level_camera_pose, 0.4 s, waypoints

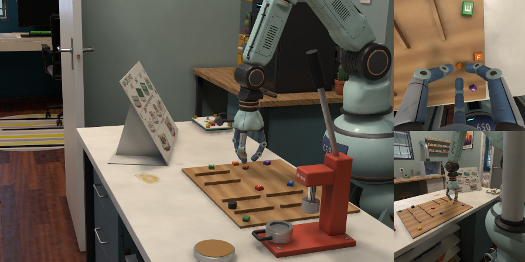R 165 542 1702, 1 100 0, 38 -1 93, 27, tips 0 -22 147, 19 11 147, -19 11 147. Base. Camera 590, 1 26 96, 100 -2 0
R541635676501600500538499593027t500500500i500500500m500500500 B500500500

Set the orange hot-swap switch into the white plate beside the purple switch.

R541642676501600500539499592028
